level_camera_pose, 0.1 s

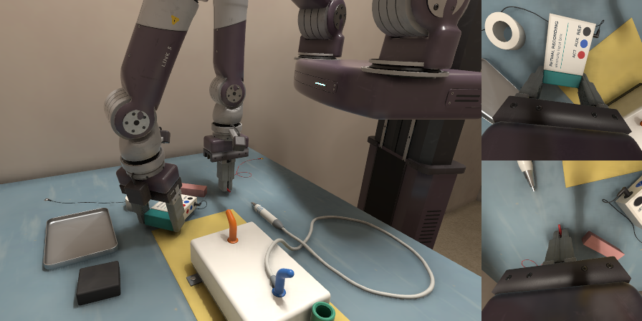R -26 318 651, 0 100 -1, -86 -1 -51, 3. L -142 317 491, 9 97 24, 95 0 -32, 65. Base. Camera 343, 1 36 93, 100 -4 0
R493580413500600499414499449003 L465579373509597524595500468065 B500500500

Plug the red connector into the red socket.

R492572411503600498407502462000 L464573372507596527597500475055
